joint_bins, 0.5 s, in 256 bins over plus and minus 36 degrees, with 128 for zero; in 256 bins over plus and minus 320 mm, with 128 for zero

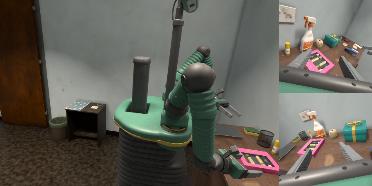R joints 87 46 20 142 81 59 2, 379 -306 983, 85 45 -28, 44 -89 -11, 84. L joints 25 32 0 137 98 71 16, 468 114 1033, 56 -77 -30, -79 -61 10, 84. Torso joints 668. Base. Camera -17 -951 1453, -13 95 -30, 99 15 6

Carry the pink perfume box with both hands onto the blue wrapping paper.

59 103 161 120 186 53 139 195 94 123 132 117 138 57 148 195 128 128 128 128
